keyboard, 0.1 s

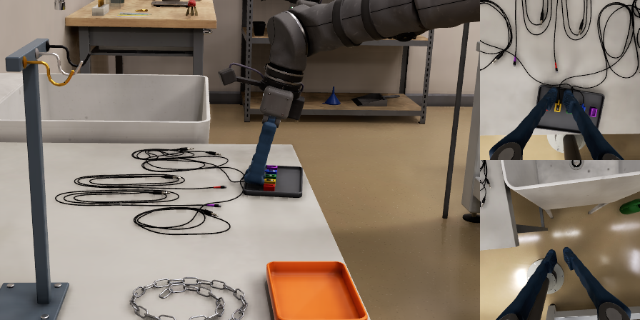R 121 282 1646, -17 98 -2, -11 0 99, 15. L 36 387 1195, -23 97 2, 9 0 100, 13. Camera 1231, 1 29 96, 100 -2 0

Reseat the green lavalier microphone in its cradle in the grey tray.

L> d1 r5 j3
